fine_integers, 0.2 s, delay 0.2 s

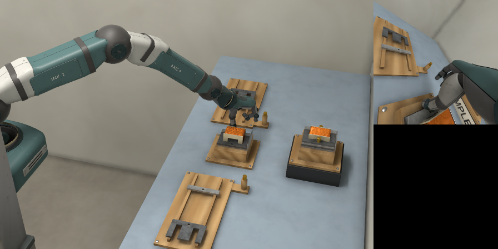R 606 -540 70, 12 -12 -99, 69 -71 17, 42, tips 17 8 124, 15 87 125, 6 43 75. Base. Camera -852 -782 1082, 79 24 -57, 29 -96 0
60560,-54020,7012,27620,11219,947,4173,1678,838,12406,1480,8701,12521,574,4321,7456,0,0,0

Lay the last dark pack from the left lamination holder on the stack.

59169,-52862,12621,27366,11093,1118,4431,1458,652,12443,1483,8718,12521,620,4342,7402,-12,0,-4
